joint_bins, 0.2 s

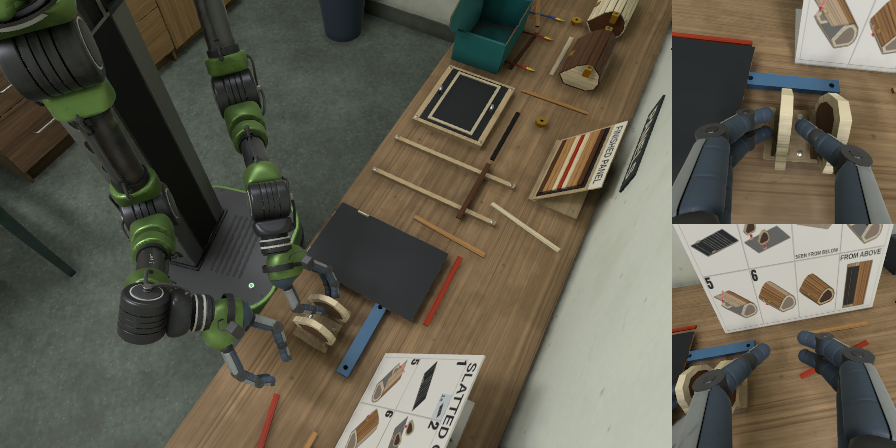R joints 53 2 121 -119 96 -120, 490 -504 950, 75 -28 -60, -35 -94 0, 30, tips 0 -24 146, 12 23 147, -12 23 147. L joints -56 26 77 11 -46 110, 523 -336 863, 69 -19 -70, -25 -97 1, 24, tips 0 21 145, 12 -20 146, -12 -20 146. Torso joints 562. Camera 688 -661 1776, -18 48 -86, 96 28 -5

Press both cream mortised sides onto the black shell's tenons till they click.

128 128 128 128 128 128 62 128 128 128 128 128 128 128 128 128 128 128 128 128 128 128 50 128 128 128 128 128 128 128 128 128 128
